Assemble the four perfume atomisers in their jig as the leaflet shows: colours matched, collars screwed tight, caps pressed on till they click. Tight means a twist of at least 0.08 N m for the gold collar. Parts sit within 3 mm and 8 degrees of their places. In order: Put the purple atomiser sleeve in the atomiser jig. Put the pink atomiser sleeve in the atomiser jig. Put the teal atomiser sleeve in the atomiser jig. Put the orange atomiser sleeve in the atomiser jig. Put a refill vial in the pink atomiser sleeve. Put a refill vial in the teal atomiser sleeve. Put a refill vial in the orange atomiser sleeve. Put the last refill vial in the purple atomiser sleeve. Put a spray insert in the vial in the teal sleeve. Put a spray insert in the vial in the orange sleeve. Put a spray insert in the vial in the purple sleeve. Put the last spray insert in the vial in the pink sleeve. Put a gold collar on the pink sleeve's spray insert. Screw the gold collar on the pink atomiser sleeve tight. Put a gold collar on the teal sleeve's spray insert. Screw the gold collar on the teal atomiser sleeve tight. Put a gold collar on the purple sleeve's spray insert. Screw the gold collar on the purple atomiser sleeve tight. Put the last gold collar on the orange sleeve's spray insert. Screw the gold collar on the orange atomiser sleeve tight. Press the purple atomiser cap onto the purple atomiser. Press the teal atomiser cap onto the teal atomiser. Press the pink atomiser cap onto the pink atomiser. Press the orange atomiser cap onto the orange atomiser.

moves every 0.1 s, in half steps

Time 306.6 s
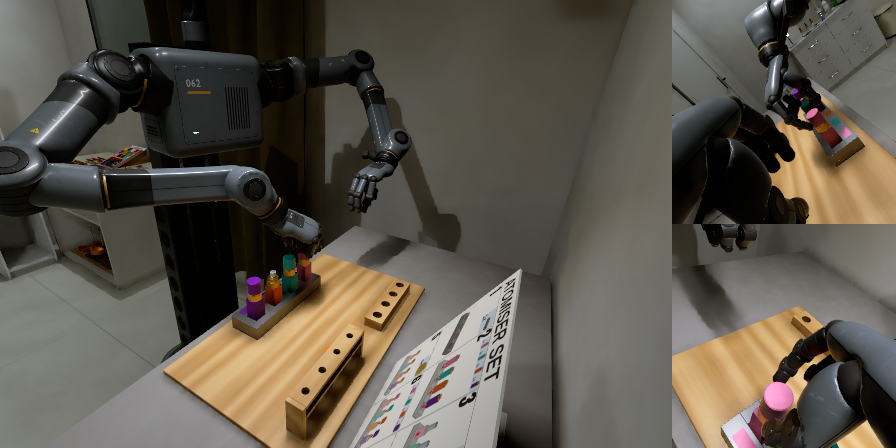C524 R483597420495594534600507498020t516522623i526573625m506544567r487542560e377542371 L518581456481594472550534580035t517480623i526427625m506428624r487460567e517493553

Ri500499500m500500506r500498507
Rm500500506r500499505
Rm500500505
R500496500t500499500i500501500r500500502
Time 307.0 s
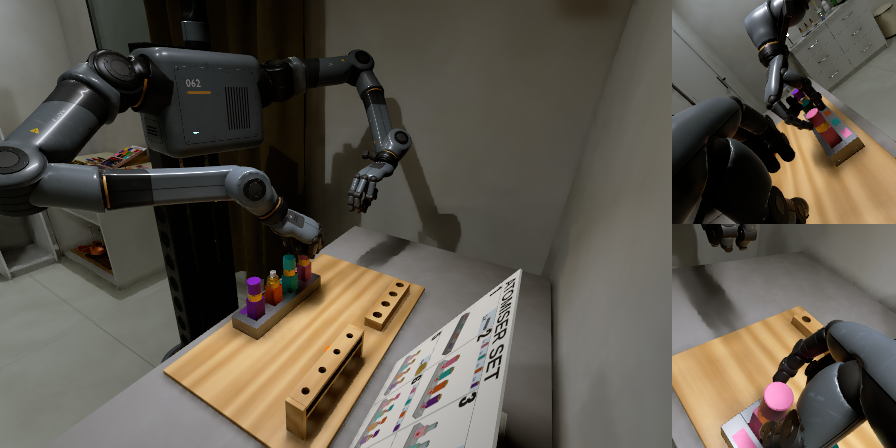C524 R483597420495594534600507498020t516521623i526572625m506544573r487540565e377542371 L518581456481594472550534580035t517480623i526427625m506428624r487460567e517493553

R500478500m500500502
R499458498500502500500m500500501
R502452487500514500500
R506460474501528502500
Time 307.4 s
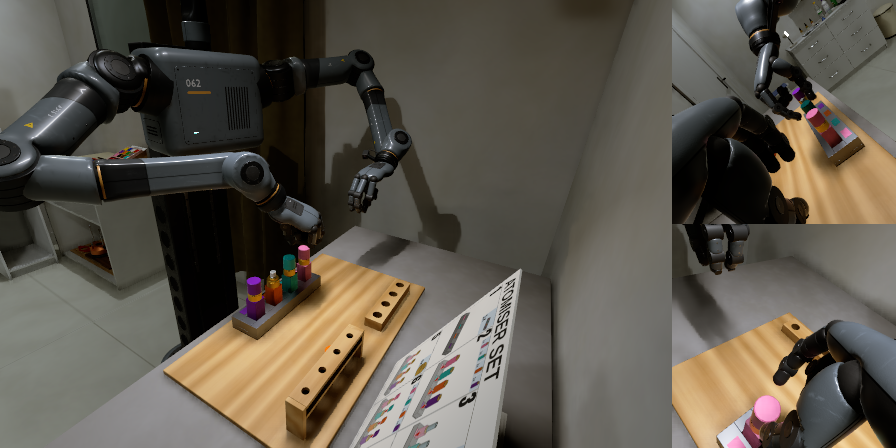C524 R483589418497594534599507490022t516520623i526573625m506544575r487540566e377540370 L518581456481594472550534580035t517480623i526427625m506428624r487460567e517493553

R509480454501550502500
R514498438500568500500
R516514430500580500500
R518526424498584501500e506550531
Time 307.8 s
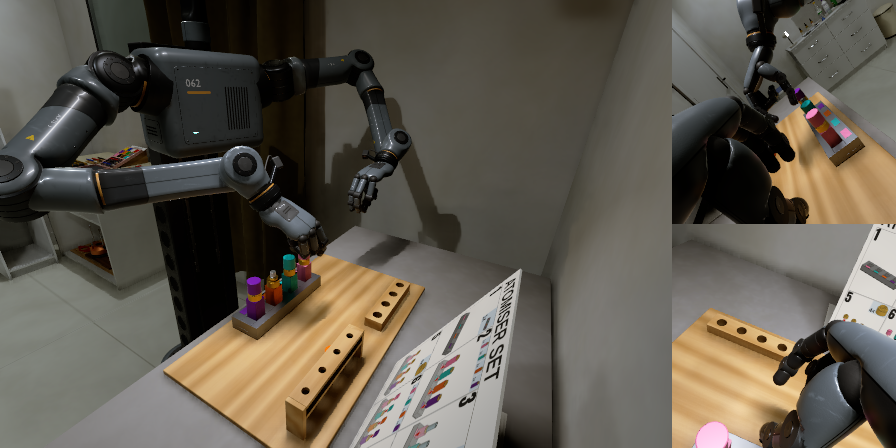C524 R487589404514594532581507442022t516520623i526573625m506544575r487540566e373546374 L518581456481594472550534580035t517480623i526427625m506428624r487460567e517493553

R519534426498586501500e520552532
R519538426498586501500e534554538
R521542425498588501500e545554541
R520544428498586501500e557546542
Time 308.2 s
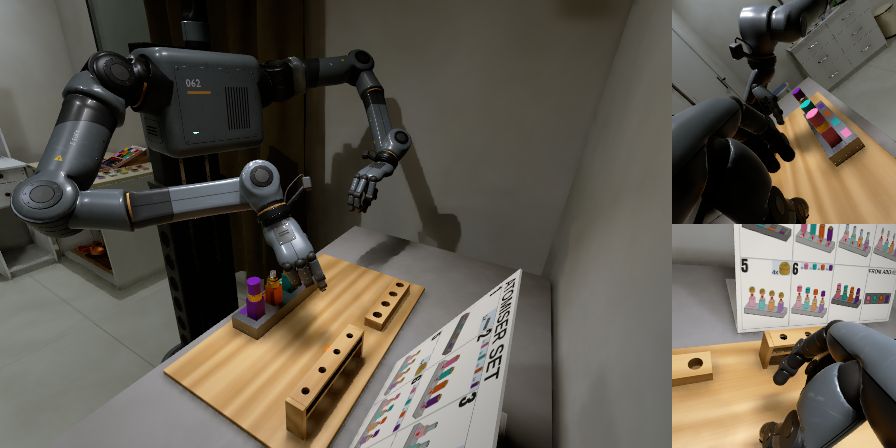C524 R492597387530594516529507405022t516520623i526573625m506544575r487540566e380557381 L518581456481594472550534580035t517480623i526427625m506428624r487460567e517493553

R522548427498586501500e570540544
R523548429498586501500e578530544
R521546434498580501500
R519540442498570501500
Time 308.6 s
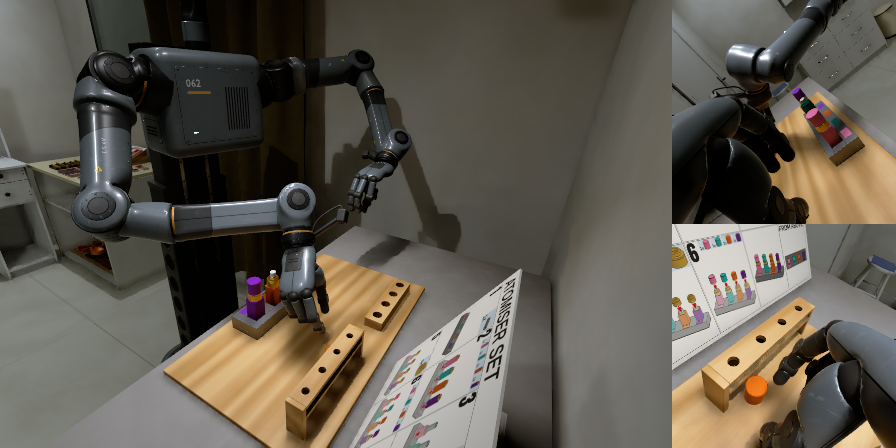C524 R496606371534594495469506405022t516520623i526573625m506544575r487540566e396563390 L518581456481594472550534580035t517480623i526427625m506428624r487460567e517493553

R513532457498554501500
R510522472498536501500
R504510486498518501500
hold
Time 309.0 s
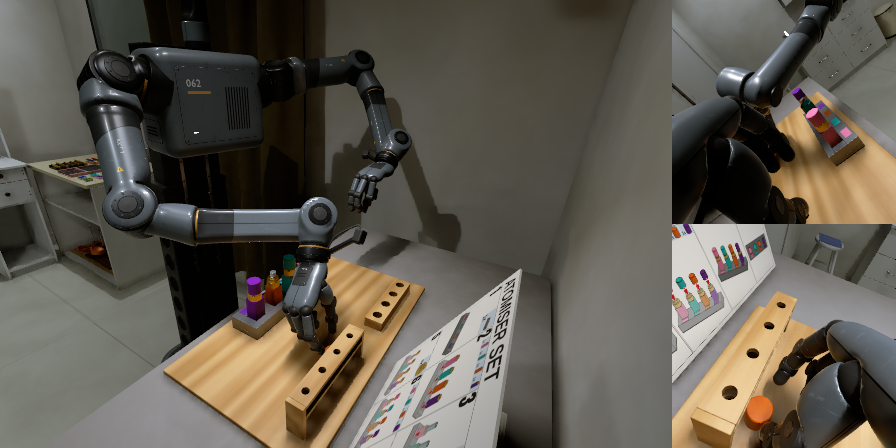C524 R498610365531594487448505415022t516520623i526573625m506544575r487540566e406564396 L518581456481594472550534580035t517480623i526427625m506428624r487460567e517493553

R500500500
hold
R502504499
R506516499
R510530497
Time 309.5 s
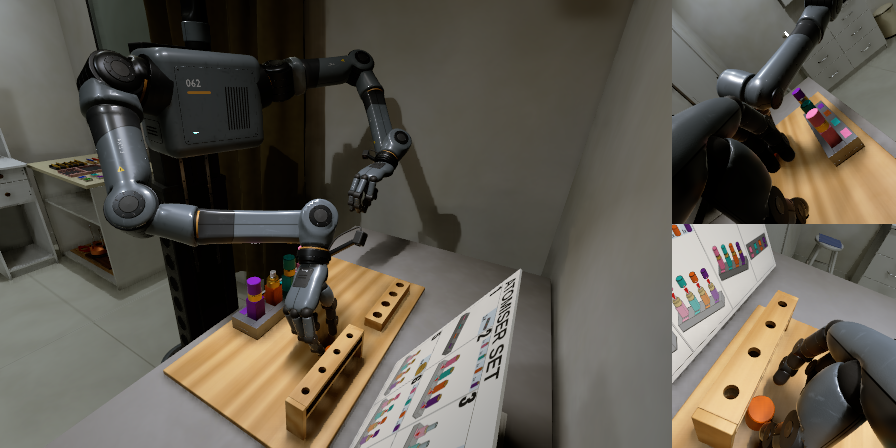C524 R498612365531594487448505415022t516520623i526573625m506544575r487540566e407564396 L518581456481594472550534580035t517480623i526427625m506428624r487460567e517493553

R511536496
R511534494t501503500i500498500
R505520497t501505500i500496500
Rt500505500
